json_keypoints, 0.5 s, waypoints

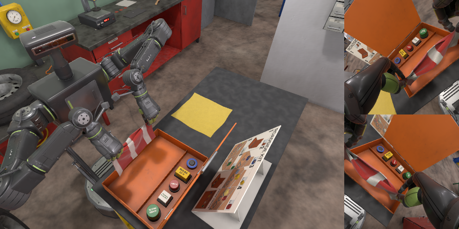R 380 -104 224, -18 -3 -98, 97 16 -19, 0, tips 16 38 124, 17 54 124, 6 45 63, -10 43 56, -22 42 51. L 379 102 223, -17 4 -98, -97 18 17, 0, tips 16 -37 123, 17 -53 123, 6 -45 63, -10 -43 56, -22 -42 51. Base. Camera 863 -310 932, -43 53 -73, 81 59 -5
{"right": {"points": [402.1, -100.6, 341.8, 370.3, -105.8, 225.8, 389.7, -102.6, 222.0], "thumb": [15.7, 38.2, 123.7], "index": [16.8, 53.5, 124.3], "middle": [6.2, 44.8, 63.0], "ring": [-10.2, 42.9, 56.1], "little": [-21.8, 42.0, 50.9]}, "left": {"points": [399.3, 97.2, 341.1, 369.1, 103.4, 224.7, 388.5, 99.8, 221.2], "thumb": [15.7, -37.0, 123.1], "index": [16.9, -52.6, 123.5], "middle": [6.2, -44.9, 63.0], "ring": [-10.4, -42.6, 55.8], "little": [-22.2, -42.1, 50.7]}, "base": [0.0, 0.0, 0.000]}

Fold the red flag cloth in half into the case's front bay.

{"right": {"points": [386.1, -100.2, 282.6, 354.3, -105.5, 166.6, 373.7, -102.3, 162.8], "thumb": [16.8, 49.3, 119.7], "index": [18.4, 43.6, 120.4], "middle": [6.2, 44.8, 63.1], "ring": [-10.5, 42.3, 55.8], "little": [-21.4, 42.0, 50.7]}, "left": {"points": [383.7, 99.5, 281.6, 352.6, 104.9, 165.4, 371.9, 101.5, 161.7], "thumb": [16.7, -46.0, 120.1], "index": [18.0, -46.0, 121.2], "middle": [6.1, -45.0, 63.1], "ring": [-10.6, -42.9, 55.8], "little": [-21.8, -42.1, 50.5]}, "base": [0.0, -0.2, 0.000]}
